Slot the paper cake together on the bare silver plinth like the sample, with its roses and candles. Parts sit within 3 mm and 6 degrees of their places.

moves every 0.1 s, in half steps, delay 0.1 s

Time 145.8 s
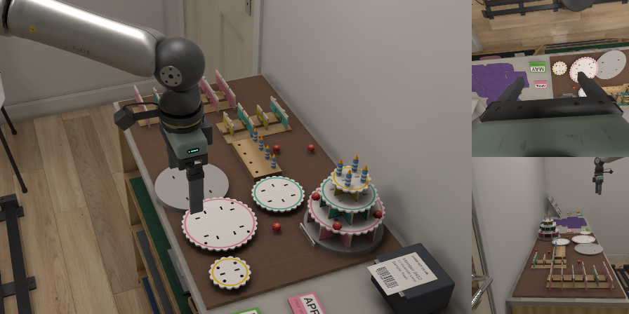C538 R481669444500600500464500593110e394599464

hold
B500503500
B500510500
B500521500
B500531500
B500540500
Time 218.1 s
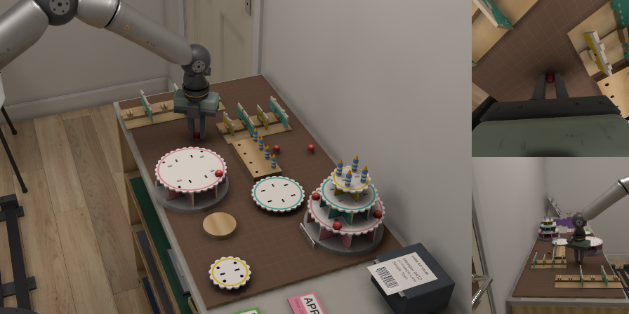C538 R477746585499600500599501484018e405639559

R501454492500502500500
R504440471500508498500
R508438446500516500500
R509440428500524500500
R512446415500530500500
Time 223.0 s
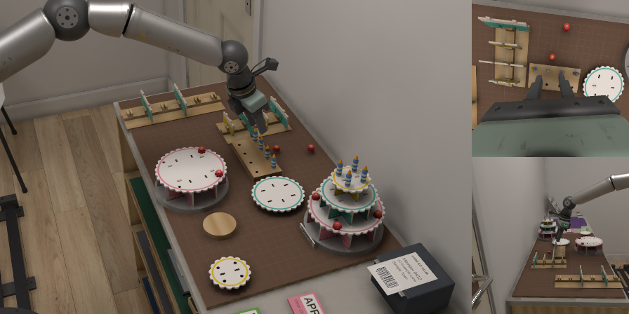C538 R523728568535592516547498412033e417649547

R539556514508516489500
R517546506505508493500
R505534503
R500518502
R500508500
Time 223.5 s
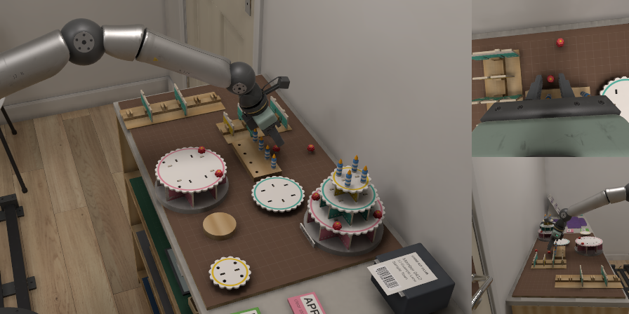C538 R530740571544588517536500407033e420658548

hold
hold
hold
hold
R500516500
R500530500
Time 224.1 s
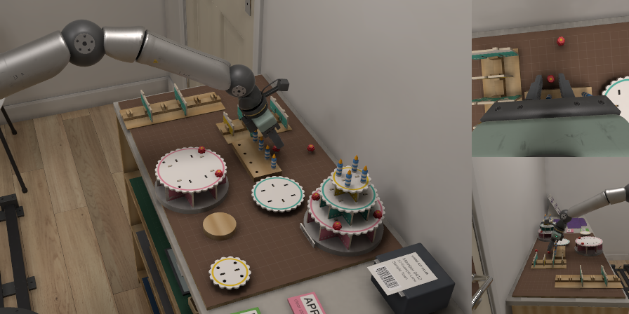C538 R530740571544588517536500407033e420658548

R500526500
R500512500
hold
hold
R500500500500500500484
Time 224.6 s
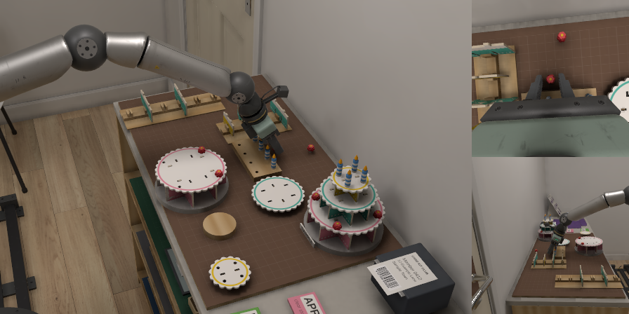C538 R530745571544588517536500407033e421661548

hold
hold
R500500500500500500497
hold
hold
R500500500500500500496
R500500500500500500509
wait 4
R500478498
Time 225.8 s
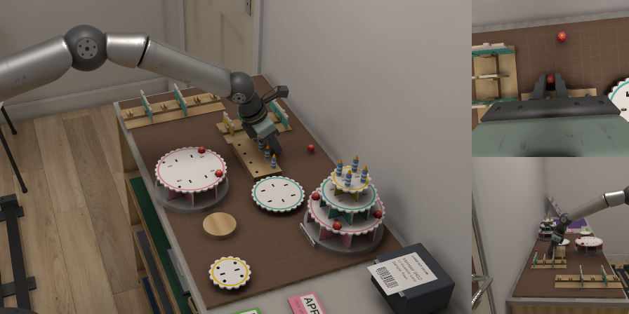C538 R530745571544588517536500407018e421661548

R497452496500498500500
R489430492500490500500
R479422483500480502500
R463414467500468502500
R446416451500456502500
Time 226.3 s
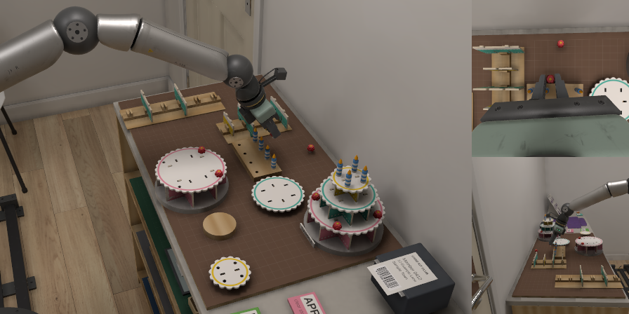C538 R525727567541588523549500413018e417643543

R431426442500446500500
R421442433500440500500
R412462428500438502500
R410476424500436502500
R410488422500434502500
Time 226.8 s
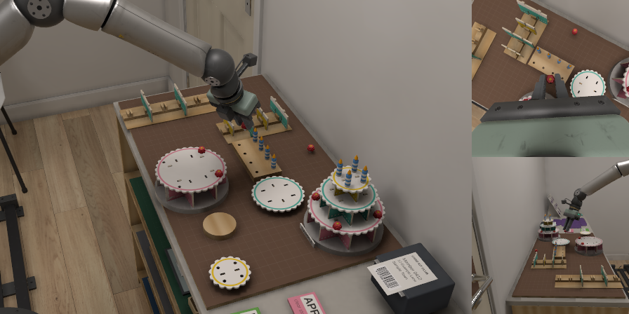C538 R504712549523588541588499452018e409620521

R409496418500436502500
R409508417500438502500
R409518418500442502500
R414532422500450502500
R425544428500460502500
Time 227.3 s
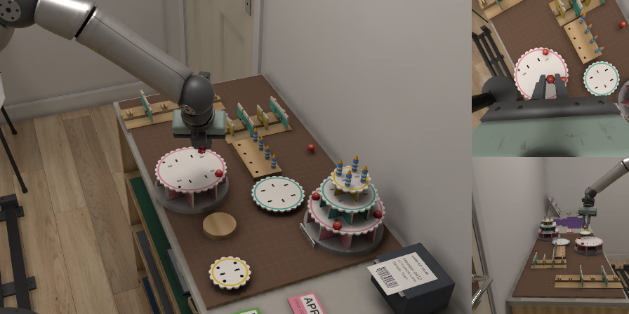C538 R479715527498588547600499505018e404614505

R443550446500472502500
R462550465498484502500
R481542483
R495532493
R500518498
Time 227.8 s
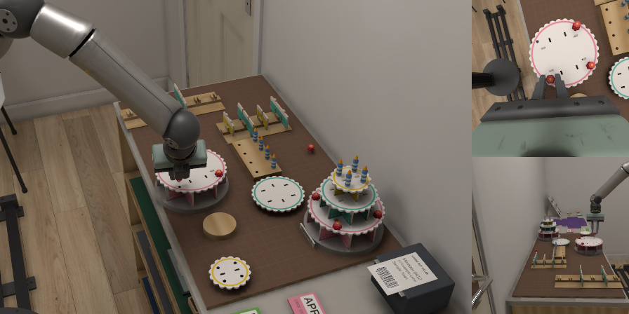C538 R470727518491588546598500519018e407617500

R500508500
hold
hold
hold
R502502500498500500500
R502506500
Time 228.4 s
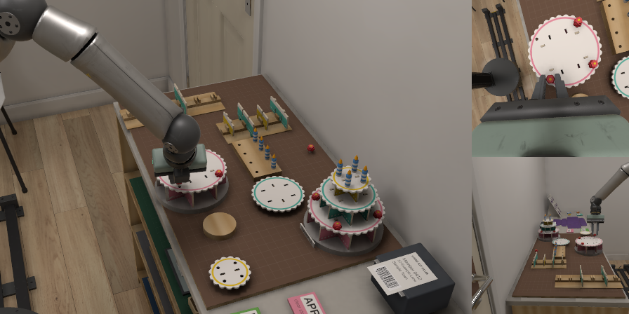C538 R470728518491589545598500519018e407618500

R500508500498500500500
R500508500
hold
hold
hold
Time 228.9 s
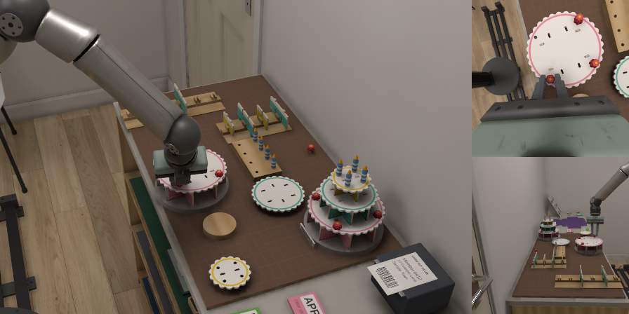C538 R470730518491589545598501519018e408618500

R500506500
R500512500
R500512500
R500510500
hold
hold
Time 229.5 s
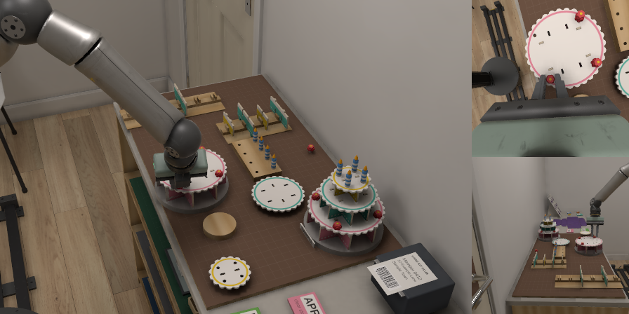C538 R470732518491589545598501519018e409619500

hold
R500500500500500500512
hold
hold
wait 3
R504478499
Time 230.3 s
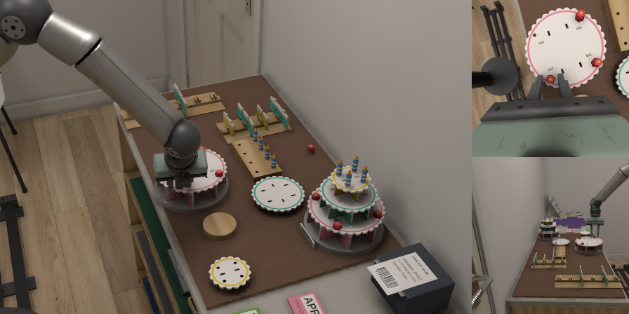C538 R470732518491589545598501519030e409619500

R512458500
R539460516502510500500
R568474538504520497500
R589488557507532495500
R601494570511544494503
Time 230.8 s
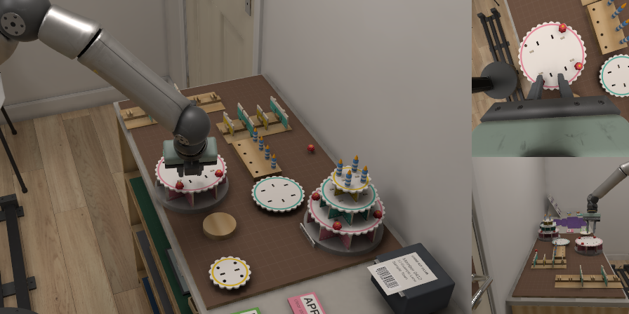C538 R481724524497588547600499509030e410621503

R606502575513554492500
R608506575513560492500
R606508573513562492500
R606512571515564490500
R603514570515566490500
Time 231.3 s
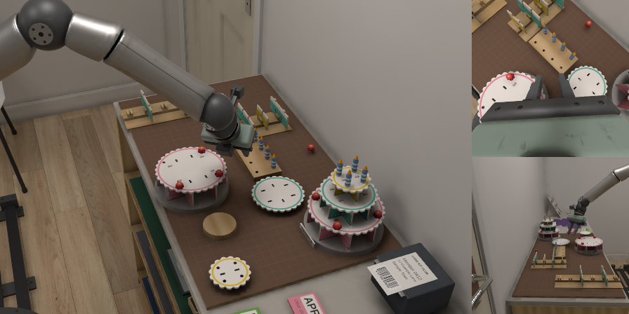C538 R510725544528581551590495457033e417630513

R603516568513564490500
R605520567513562490500
R603524566513558490500
R598526562511550492500
R591528557509542493500
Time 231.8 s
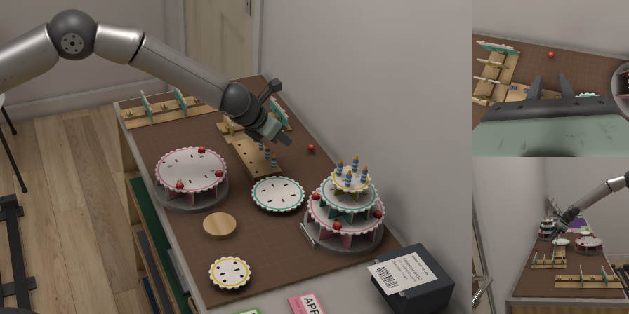C538 R538730562559573535553498415033e423651534

R576528547505528493500
R556526536503516495500
R531528520
R509530509
R502518500
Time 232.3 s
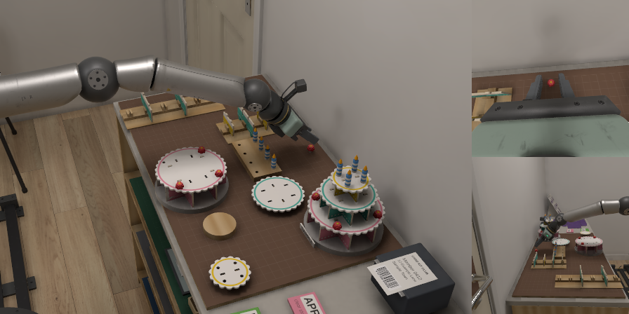C538 R553738572567570526536501407033e427679540

R502508498
hold
hold
hold
R500518498
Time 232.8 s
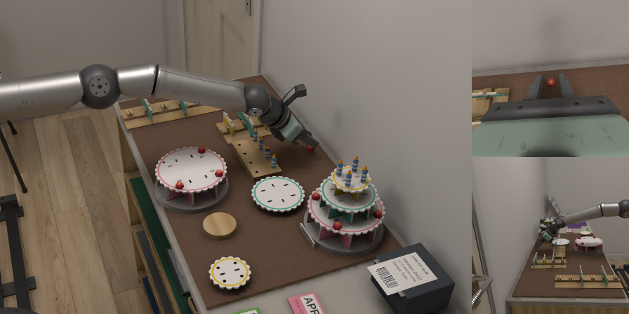C538 R553740572567569526536500407033e427680539

R500532498
R502526500
R500510500
R500504500
hold
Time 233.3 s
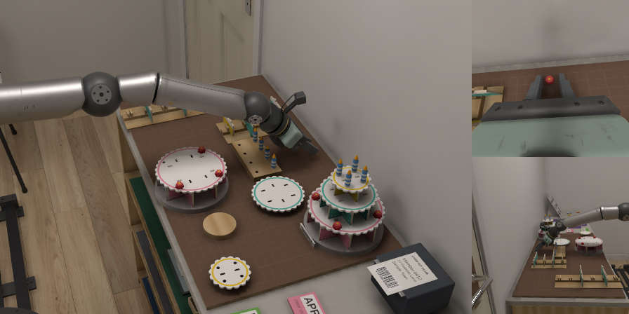C538 R553744572567569526536500407033e427684538

hold
R500500500500500500484
hold
hold
R500500500500500500497
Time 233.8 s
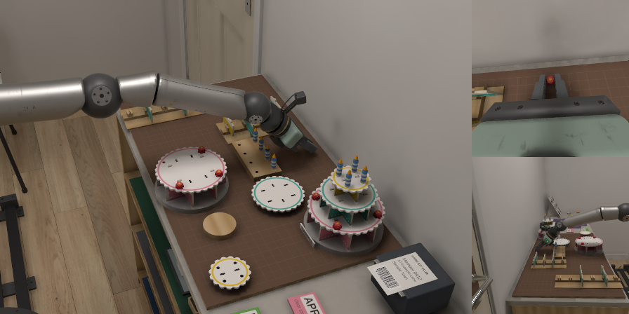C538 R553745572567569526536500407017e427685538

hold
hold
R498500500500500500496
R498500500500500500509
R500500500
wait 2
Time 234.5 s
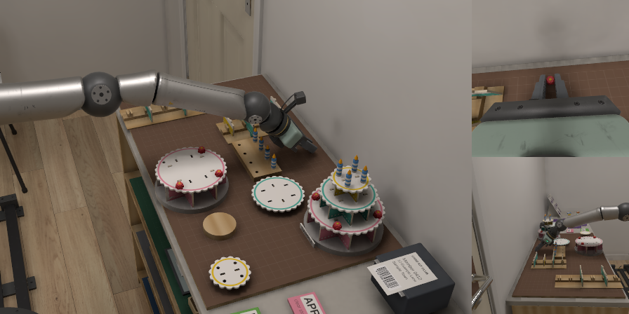C538 R553745572567569526536500407018e427684538

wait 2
R496480499
R489460494
R470450488500492500500
R451458483498482500500
R430456478500470502500
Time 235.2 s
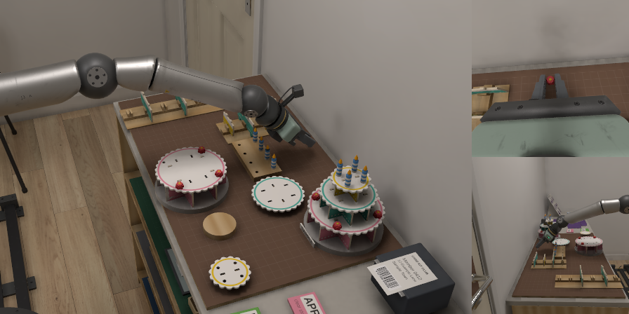C538 R549737570566569529540500408018e425662539

R411454475500456502500
R401452474500444502500
R397456475500438502500
R399466473500434502500
R401474470500434502500
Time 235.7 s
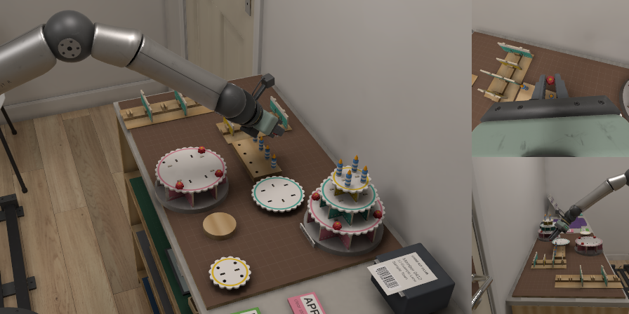C538 R524724564546569555577500436018e420635514

R402480468500434502500
R400484466500434502500
R400486464500436502500
R399486462500436502500
R393490459498434502500
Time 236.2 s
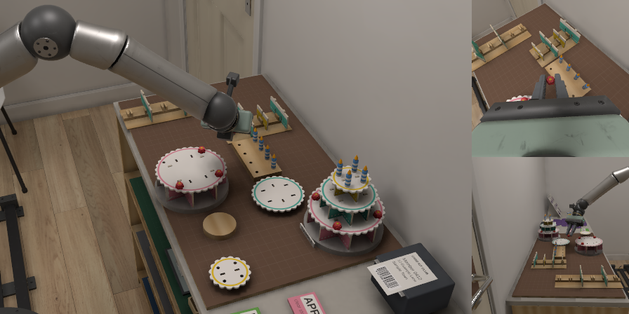C538 R496718556507569572600499491018e416629503

R388498454498434502500
R388506452498440502500
R392518451498448502500
R407528457498460502500
R431538468498474502500
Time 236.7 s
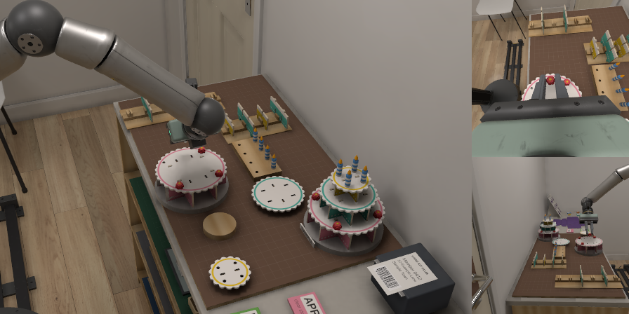C538 R467719544469569565590499544018e412624499

R458540478498488502500
R484536490500496502500
R497526496
hold
R500504498
